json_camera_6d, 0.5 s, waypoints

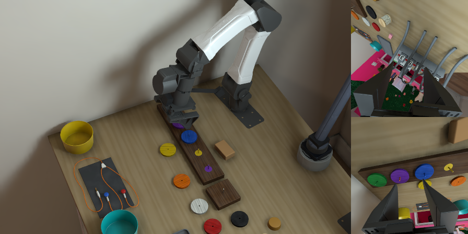R 26 7 1812, -23 72 65, 44 67 -59, 62. L 352 369 1387, -71 44 55, 38 89 -23, 75. Camera 1433, 0 -66 -75
{"right": {"position": [0.026, 0.007, 1.812], "rotation": [0.867, -0.154, 0.474, 0.444, 0.672, -0.593], "gripper": 0.062}, "left": {"position": [0.352, 0.369, 1.387], "rotation": [0.597, -0.046, 0.801, 0.381, 0.895, -0.233], "gripper": 0.075}}

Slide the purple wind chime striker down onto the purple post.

{"right": {"position": [0.017, -0.006, 1.831], "rotation": [0.931, -0.039, 0.364, 0.278, 0.722, -0.634], "gripper": 0.062}, "left": {"position": [0.352, 0.369, 1.387], "rotation": [0.597, -0.046, 0.801, 0.381, 0.895, -0.233], "gripper": 0.075}}
